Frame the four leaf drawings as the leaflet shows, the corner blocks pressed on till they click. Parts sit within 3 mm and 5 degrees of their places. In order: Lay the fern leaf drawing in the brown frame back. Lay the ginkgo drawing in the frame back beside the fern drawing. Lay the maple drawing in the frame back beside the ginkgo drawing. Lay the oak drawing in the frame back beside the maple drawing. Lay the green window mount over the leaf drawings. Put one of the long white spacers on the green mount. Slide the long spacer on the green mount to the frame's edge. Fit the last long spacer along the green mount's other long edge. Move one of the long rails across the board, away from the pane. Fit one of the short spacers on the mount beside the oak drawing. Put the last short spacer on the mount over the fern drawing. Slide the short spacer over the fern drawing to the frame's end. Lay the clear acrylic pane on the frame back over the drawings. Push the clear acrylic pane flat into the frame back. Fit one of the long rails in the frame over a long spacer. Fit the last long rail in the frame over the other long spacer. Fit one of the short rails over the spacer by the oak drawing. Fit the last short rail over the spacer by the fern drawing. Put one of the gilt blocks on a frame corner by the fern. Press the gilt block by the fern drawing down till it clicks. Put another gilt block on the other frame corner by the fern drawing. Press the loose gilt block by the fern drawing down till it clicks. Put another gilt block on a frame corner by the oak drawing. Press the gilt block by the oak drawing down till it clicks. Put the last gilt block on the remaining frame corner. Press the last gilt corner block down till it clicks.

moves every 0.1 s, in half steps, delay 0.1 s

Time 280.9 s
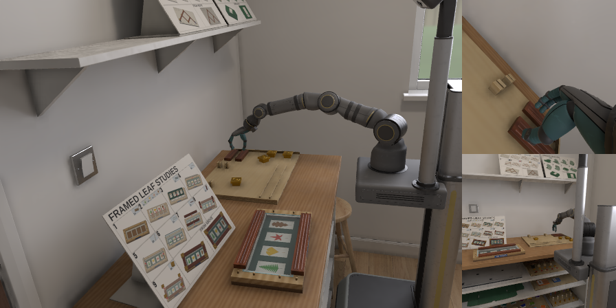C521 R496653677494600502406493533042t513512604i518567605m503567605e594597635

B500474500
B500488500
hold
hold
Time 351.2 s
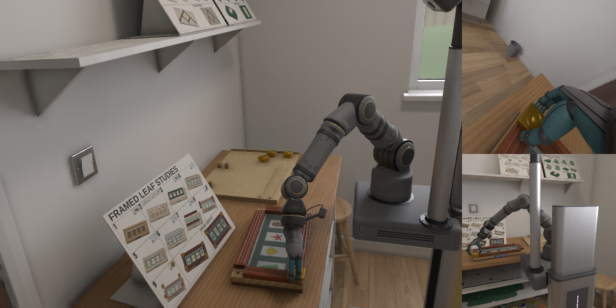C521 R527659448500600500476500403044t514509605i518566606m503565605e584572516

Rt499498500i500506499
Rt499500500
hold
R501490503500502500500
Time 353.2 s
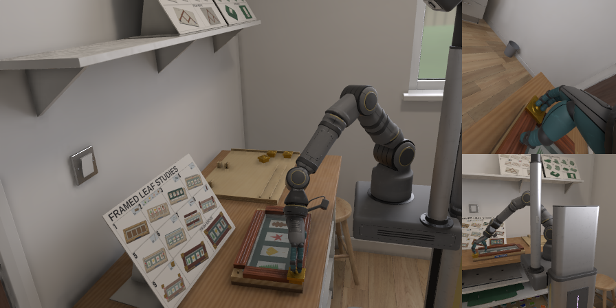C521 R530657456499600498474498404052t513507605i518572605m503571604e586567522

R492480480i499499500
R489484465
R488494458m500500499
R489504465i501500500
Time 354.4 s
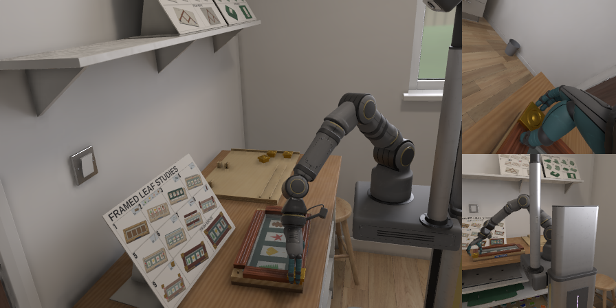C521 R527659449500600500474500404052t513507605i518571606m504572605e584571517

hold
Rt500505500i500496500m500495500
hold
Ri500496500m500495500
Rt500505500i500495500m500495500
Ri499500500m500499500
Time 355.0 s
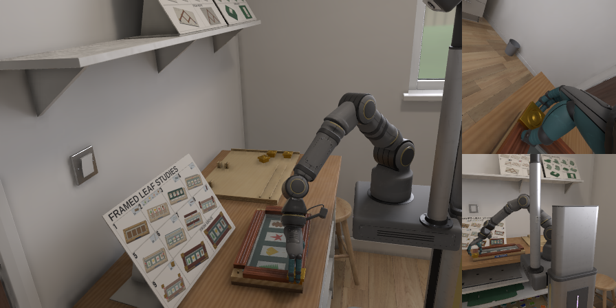C521 R527659449500600500474500404045t513510605i518568606m504568605e584571517

Rt500504500i500501500
Rt500504500m500501500
Rt500504500
Rt500505500
Ri500497499m500497499
Rt501512498i499491499m500494499
Rt501519496i499487498m500492498
R500498500t501520495
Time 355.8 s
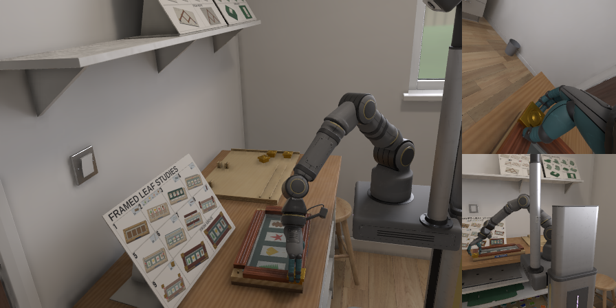C521 R528659449500600501474501404039t513515605i517567605m503567605e584571517

R499494502t501521495i500486498m500491498
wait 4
Rt501511498i500493499m500496499
Rt500501500i499500500m500499500
Rt500499500i500501500m500501500
Rt500499500i500502500m500502500
Rt500499500i500502500m500502500
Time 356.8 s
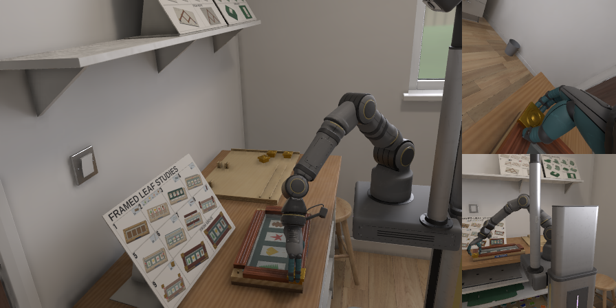C521 R527659449500600500474500404042t513513605i518567605m503567605e584571517

Rt500498500i500503500m500503500
Rt500492500i500505500m500505500
Rt500494500i500503500m500504500
Rm500502500
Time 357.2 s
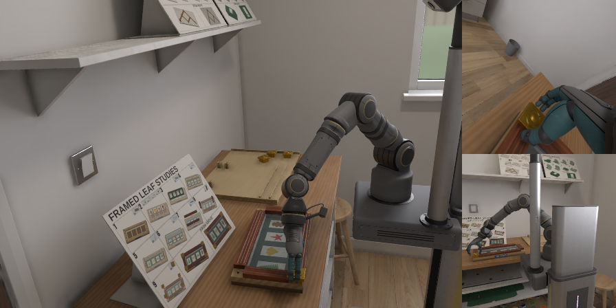C521 R527658449500600500474500404051t513508605i518572605m503572605e584571517

hold
R500484504
R500460509500502500500
R499446533500510500500
R495454572500524500500
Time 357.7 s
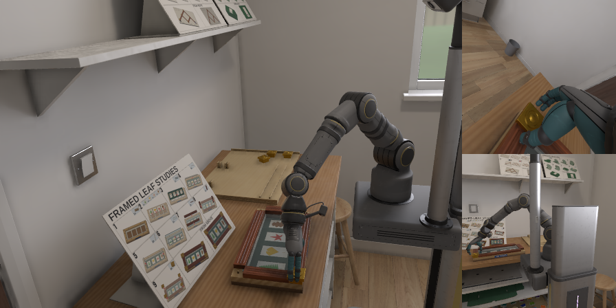C521 R527656449500600500474500404054t513506605i518572605m503573605e585570517

R489472609500536500500
R487486630500544500500
R485492639500546500500
R485494639500546500500e544466541
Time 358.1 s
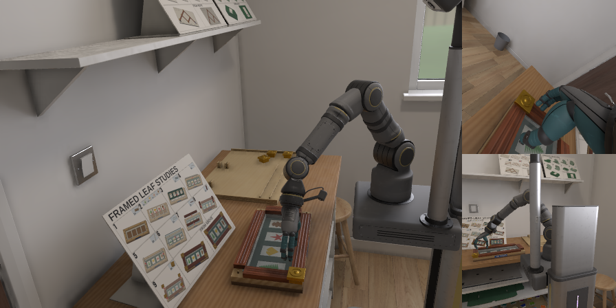C521 R526650464500600500458500409054t513506605i518572605m503573605e591563524

R487494639500546500500
R487494639501546498500
R487494639501546498500
R486496641501546498500
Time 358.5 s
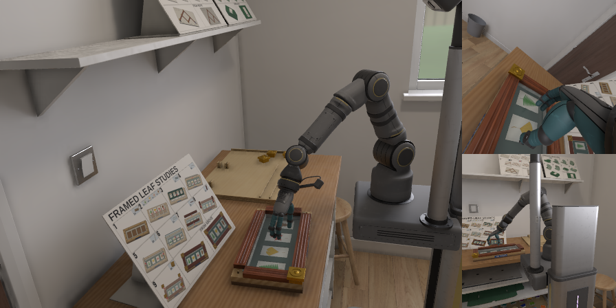C521 R524649486500600499435499424054t513506605i518572605m503573605e598558531

R487496639500546500500
R489496640500546500500
R490496639502546501500
R490496639502544501500
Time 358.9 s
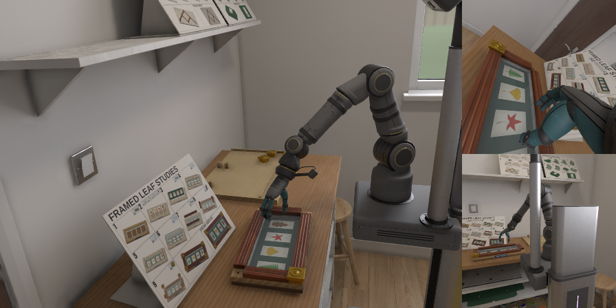C521 R521649509500600499417500444054t513506605i518572605m503573605e603555536

R492496639503544499500
R493496640501544498500
R496498639500544500500
R496498639500542500500
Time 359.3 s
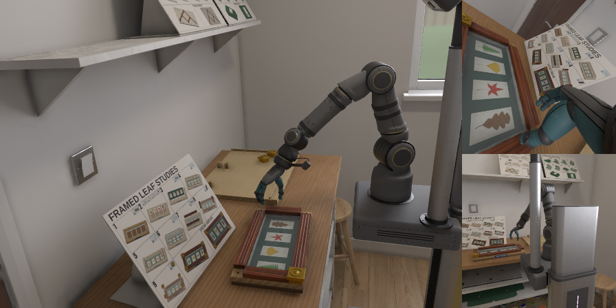C521 R520648533500600500406500467054t513506605i518572605m503573605e606554540

R498498640500542500500
R498498640500542500500
R500498640502542501500
R501498638502540501500
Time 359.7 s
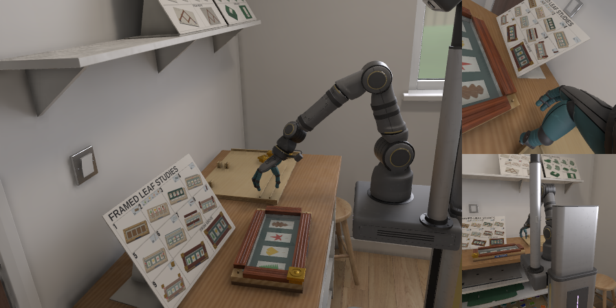C521 R519648556500600499400500491054t513506605i518572605m503573605e605555543

R504498615503532499500
R503498573501520498500
R501500532
R498500508500504500500
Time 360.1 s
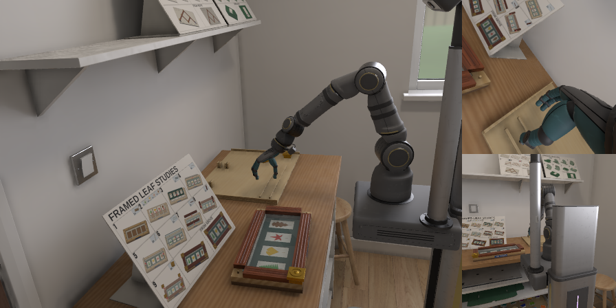C521 R519647575500600500401500511054t513506605i518572605m503573605e602556545

R499500502
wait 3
R500500500
hold
R498500499
hold
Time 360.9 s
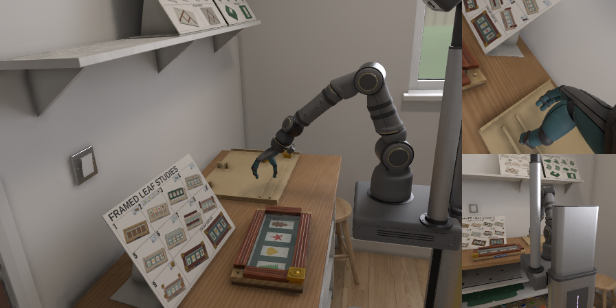C521 R519647576500600500401500512054t513506605i518572605m503573605e602556546

R500500500
hold
hold
R501500546500512500500
R503500591500524500500e475512510
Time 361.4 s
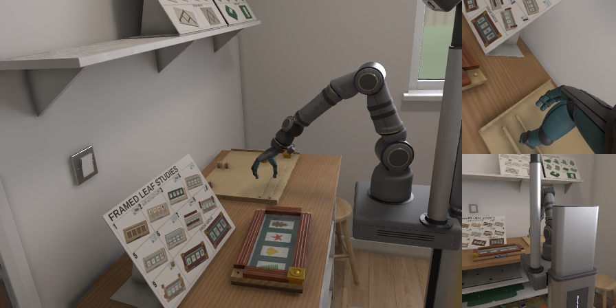C521 R519648576500600500401500512054t513506605i518572605m503573605e602556546

R505500626500534500500
R507500636500538500500
R509498640502540501500
R509500640502538501500
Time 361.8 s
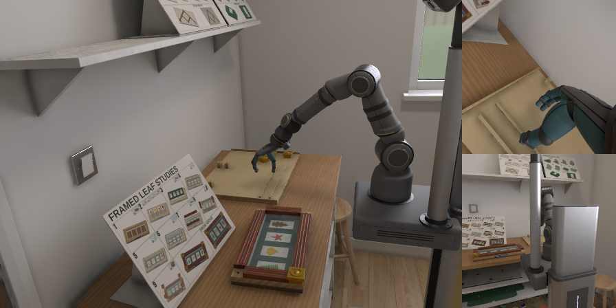C521 R520648593500600500404500528054t513506605i518572605m503573605e597558548

R509500640502538501500
R509500640500538500500
R509500640500538500500
R510498638502538501500
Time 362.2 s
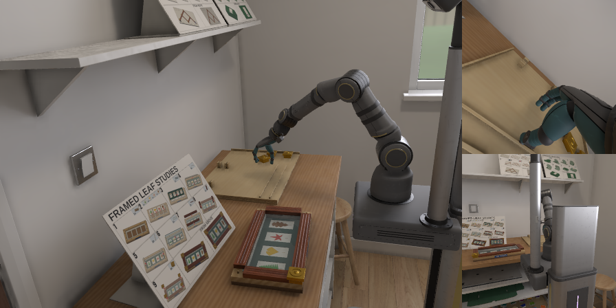C521 R521648616500600500413500549054t513506605i518572605m503573605e590563554

R509500637502538501500
R509498637502538501500e449566548
R510500638502538501500
R509500637502538501500
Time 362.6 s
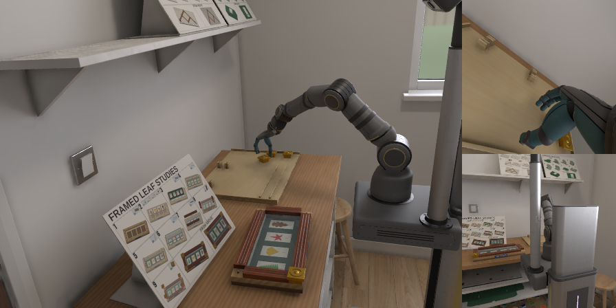C521 R523647639500600499425500567054t513506605i518572605m503573605e581572561

R508508630502536501500
R507516618502532501500
R504532581502522501500
R503542542
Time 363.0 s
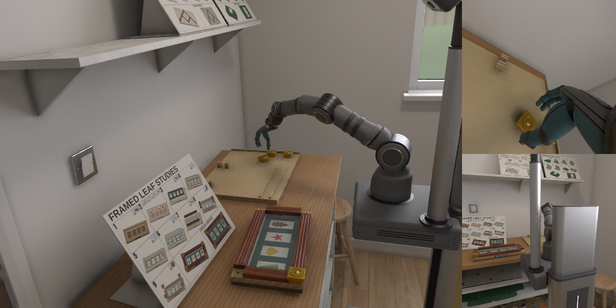C521 R524648661500600500441501581054t513506605i518572605m503573605e576587573

R500534513
hold
R500506500
hold
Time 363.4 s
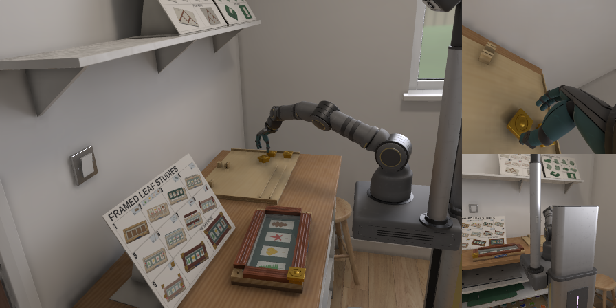C521 R525654667500600500445500584054t513506605i518572605m503573605e575593577

hold
hold
hold
R497518501498504499500
R497534501
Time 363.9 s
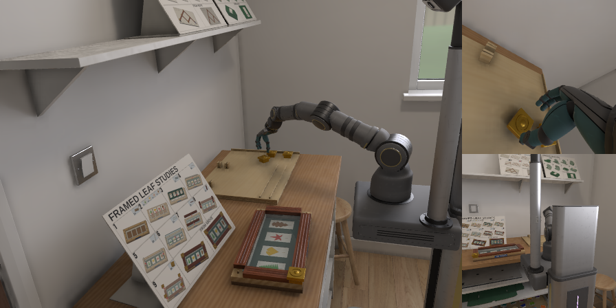C521 R525654667500600500445500584054t513506605i518572605m503573605e575593577

R497546501498504499500
R500544500
R500536500
R502528501
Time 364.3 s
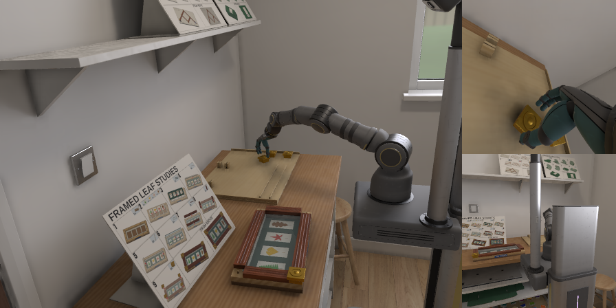C521 R524661667500600499447501585054t513506605i518572605m503573605e575596578

R500518500
hold
hold
hold
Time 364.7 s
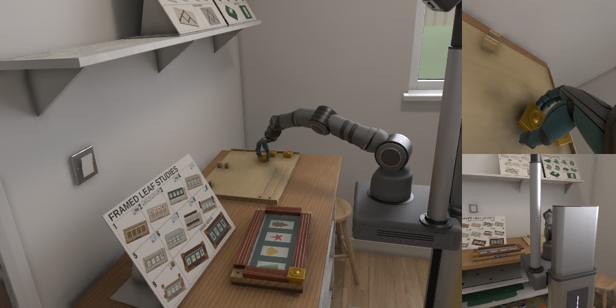C521 R524664667500600499447501585054t513506605i518572605m503573605e574598578

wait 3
Rt500504500i500495500m500495500
hold
Rt500504500i500495500m500495500
Rt500504500i500495500m500495500
Rt500504500i500495500m500495500
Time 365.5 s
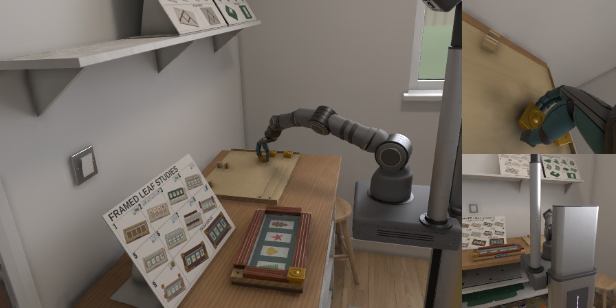C521 R524664667500600499447501585046t513509605i518568605m503568605e574598578

Rt500504500i500495500m500495500
Ri500498500m500499500
Rt500512498i500494499m500497499
Rt501520496i500489498m500495498
Rt501521496i500487497m500493498
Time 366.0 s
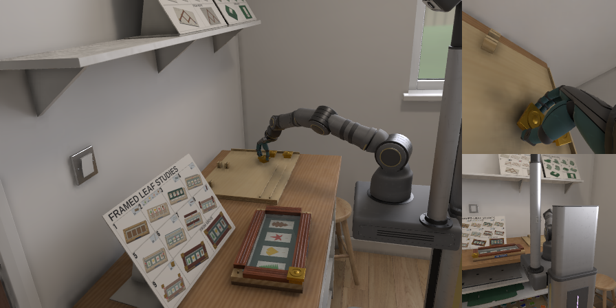C521 R524664667500600499447501585041t513511605i518564606m503565606e574598578

R500490500t501522496i499485497m500491498
R500474500
R500460500
R500456500t502522495
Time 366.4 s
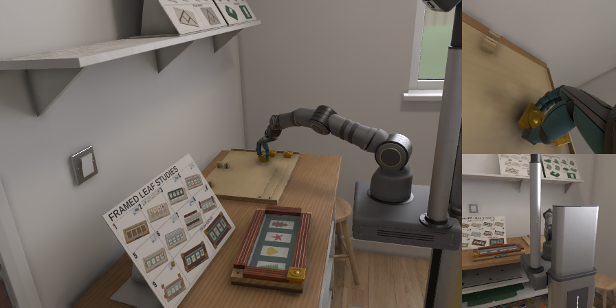C521 R524663667500600499447501585039t513512605i517563605m503564605e574597578

R500466500
hold
hold
hold
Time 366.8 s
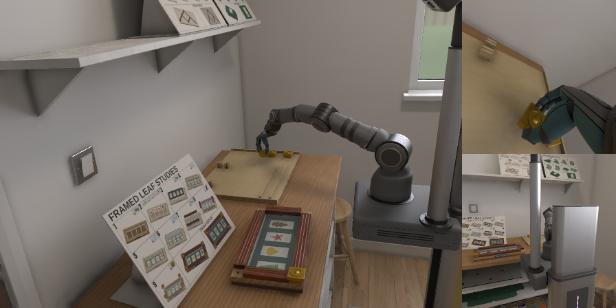C521 R524657667500600499447501585039t513513605i517563605m503564605e575595578

hold
R496494473500498500500
R491490444500494500500
R483484406500490500500e486436426
R481482384500488500500
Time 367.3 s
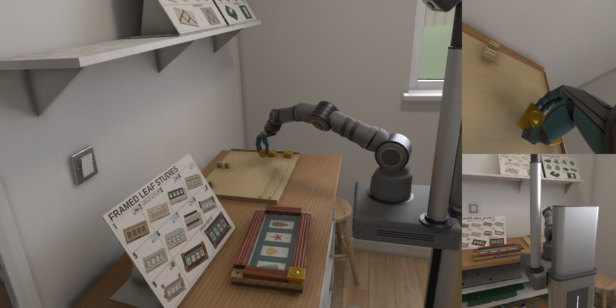C521 R524656663500600500446500584039t513513605i517563605m503564605e574592575

R478480372500488500500
R478478367500486500500
R476478366498486499500
R475480364498486499500
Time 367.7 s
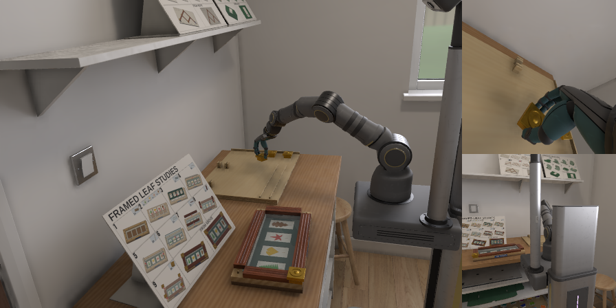C521 R520653644500600500440500580039t513513604i517563605m503564605e574579560

R474480366498486499500
R475480364498486499500
R476478366498486499500e526468414
R476480366498486499500
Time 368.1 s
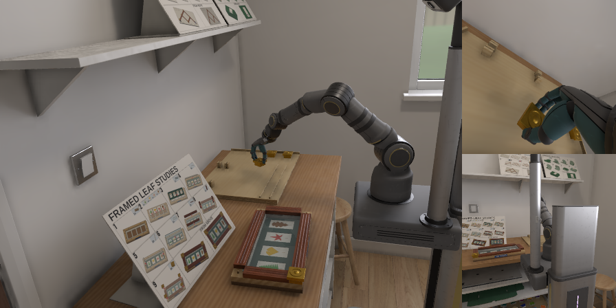C521 R516650621500600500434500575039t513513604i517563605m503564605e579570546

R476482366498486499500
R476482366500486500500
R476484366501486498500
R474484366501486498500t500521496
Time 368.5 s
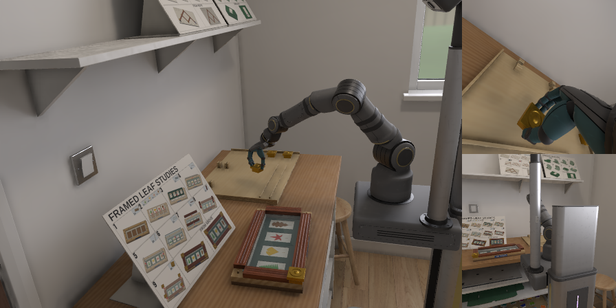C521 R512647598500600500428500569039t513513604i517563605m503564605e584566533

R474488366498486499500
R476488366498486499500
R476492366498486499500
R476492366500486500500e527514430
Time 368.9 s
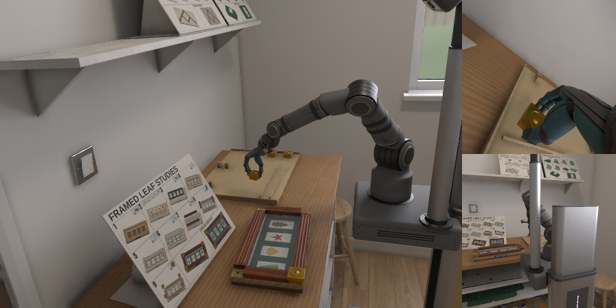C521 R508644576500600500422500563039t512512605i517563605m503564605e589565521

R474494366500486500500
R477494365500486500500
R476496366500486500500
R476498366498486499500
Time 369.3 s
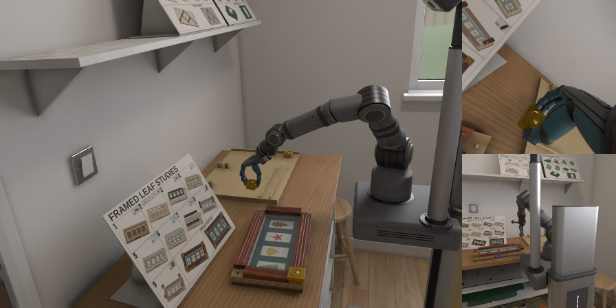C521 R504643553500600500418500557039t512512605i517563605m503564605e594568510

R476500366498486499500
R476502366498486499500
R476502366500486500500
R476504366499486502500t502522495e508540454
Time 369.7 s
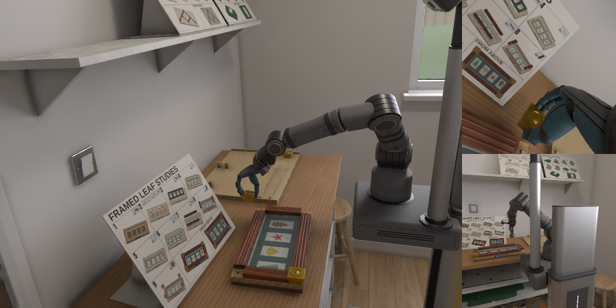C521 R500643530500600500413500550039t512512605i517563605m503564605e597572501

R476506366499486502500
R476506366499484502500
R476508366500484500500
R476508366500484500500
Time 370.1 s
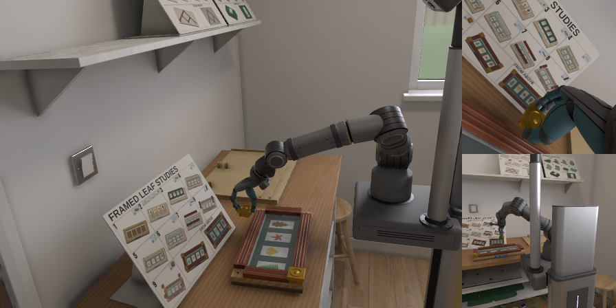C521 R496644507500600500410500543039t512512604i517563605m503564605e598579494

R476508366498486499500
R476508366498486499500
R475506368497486501500
R475508368499486502500
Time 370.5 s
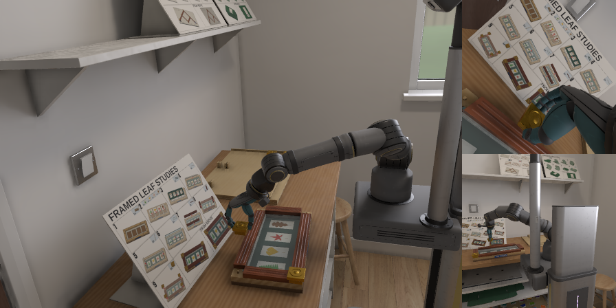C521 R492646485500600501406500535039t512512604i517563605m503564605e595587490

R476514375499486502500
R480524389499488502500
R486536426
R493544461497494501500
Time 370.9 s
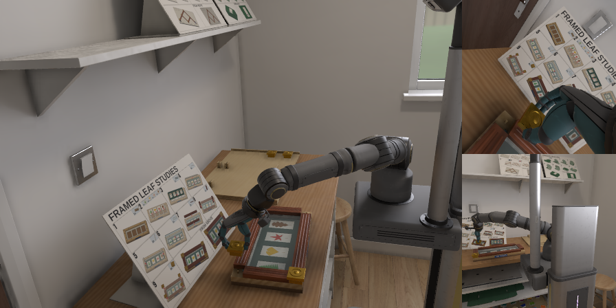C521 R488648463500600501404500528039t512512604i517563605m503564605e587598490

R497534487
R500518500498498499500
hold
hold
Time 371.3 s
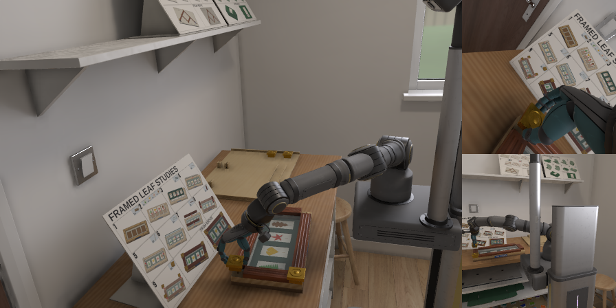C521 R488654458500600500403500525039t512512604i517563605m503564605e584603490

R499498502
hold
hold
hold
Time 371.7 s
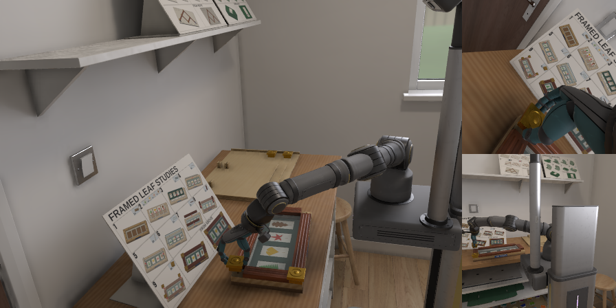C521 R488654458500600500403500525039t512512604i517563605m503564605e583603490

hold
hold
hold
R500498504
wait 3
R503500504
R502504505500502500500
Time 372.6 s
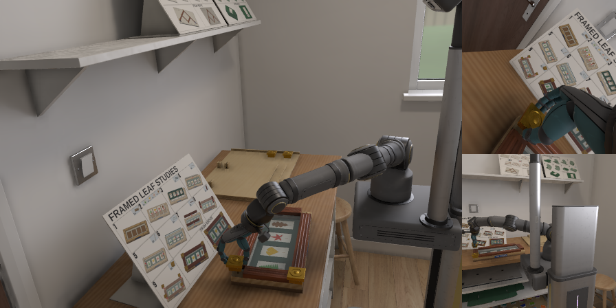C521 R488654458500600500403500525039t512512604i517563605m503564605e584603490

R502508505
R502512505
R503510504
R504508505
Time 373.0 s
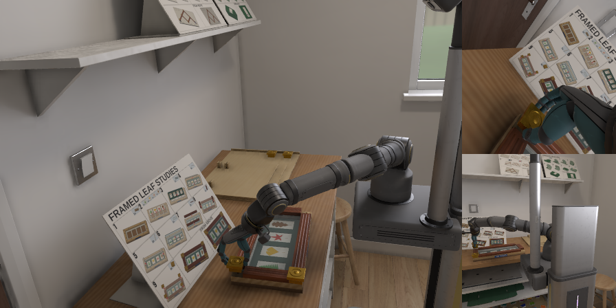C521 R488656459500600500403500526039t512512604i517563605m503564605e584603490

R506504505
R506502505
hold
R503502504
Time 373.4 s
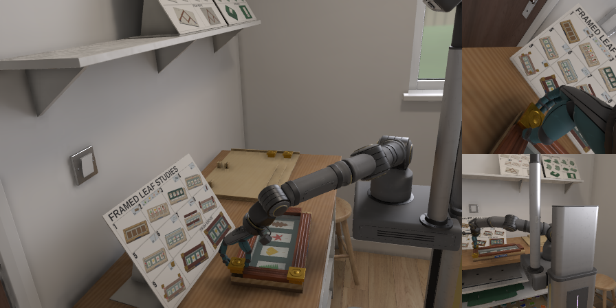C521 R489656459500600500403500526039t513512604i517563605m503564605e585603489

R501504503e505510496
R501508503
R501510503
R501510503
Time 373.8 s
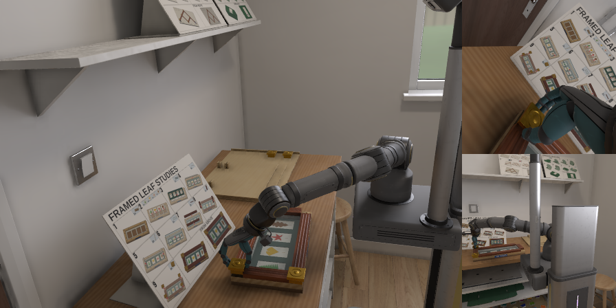C521 R489657459500600500403500526039t513513604i517563605m503564605e586604488

R501508503
hold
hold
hold
